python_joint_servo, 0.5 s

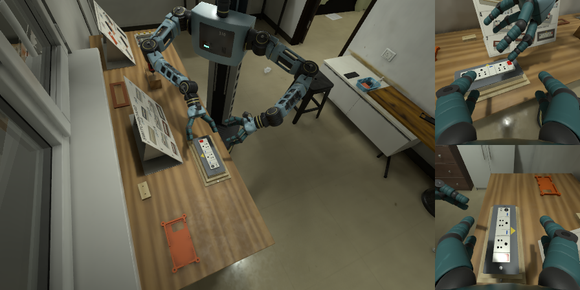R joints 77 11 -90 81 45 -37 131, 592 152 165, 56 60 -56, 73 -68 0, 106, tips 19 -61 131, 19 60 131, -19 68 129, -19 -64 130. L joints 58 78 -72 97 139 -46 15, 516 261 151, 36 -77 -54, -91 -42 0, 99, tips 19 58 131, 19 -58 131, -19 -58 131, -19 58 131. Torso joints 638. Base. Camera 1147 390 933, -56 -16 -81, -39 92 9
right.servo_j([1.349, 0.185, -1.563, 1.409, 0.787, -0.653, 2.288])
right.gripper.move(0.106)
right.move_thumb(0.019, -0.061, 0.131)
right.move_index(0.019, 0.060, 0.131)
right.move_middle(-0.019, 0.068, 0.129)
right.move_ring(-0.019, -0.064, 0.130)
left.servo_j([1.012, 1.362, -1.256, 1.696, 2.420, -0.809, 0.254])
left.gripper.move(0.099)
left.move_thumb(0.019, 0.058, 0.131)
left.move_index(0.019, -0.058, 0.131)
left.move_middle(-0.019, -0.058, 0.131)
left.move_ring(-0.019, 0.058, 0.131)
torso.move(0.638)
base.move(0.000, 0.000, 0.000)

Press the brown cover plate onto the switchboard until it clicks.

right.servo_j([1.581, 0.470, -1.459, 1.622, 1.322, -0.805, 1.909])
right.gripper.move(0.108)
right.move_thumb(0.019, -0.062, 0.131)
right.move_index(0.019, 0.062, 0.131)
right.move_middle(-0.019, 0.063, 0.131)
right.move_ring(-0.019, -0.062, 0.131)
left.move_middle(-0.019, -0.059, 0.131)
left.move_ring(-0.019, 0.059, 0.131)
